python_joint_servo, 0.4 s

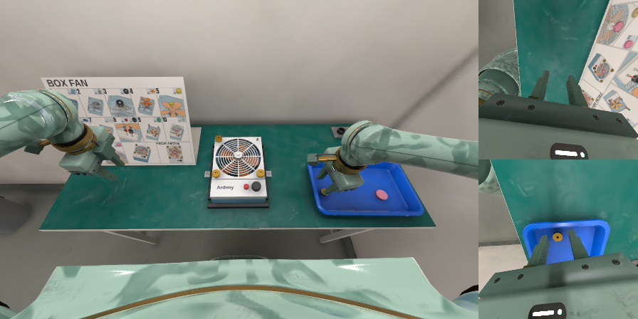R joints 73 65 -90 128 95 -94 -5, 362 -270 76, 0 1 -100, 99 14 0, 39. L joints 52 72 -51 124 112 -112 -11, 389 341 141, 0 0 -100, 100 -7 0, 36. Torso joints 292. Base. Camera 153 -2 563, 53 -1 -85, -2 -100 0
right.servo_j([1.277, 1.137, -1.565, 2.228, 1.659, -1.634, -0.092])
right.gripper.move(0.039)
left.servo_j([0.916, 1.260, -0.897, 2.156, 1.962, -1.950, -0.190])
left.gripper.move(0.036)
torso.move(0.292)
base.move(0.000, 0.000, 0.000)

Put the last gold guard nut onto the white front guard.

right.servo_j([1.204, 1.191, -1.566, 2.180, 1.574, -1.542, -0.327])
left.servo_j([0.917, 1.260, -0.898, 2.157, 1.962, -1.952, -0.187])
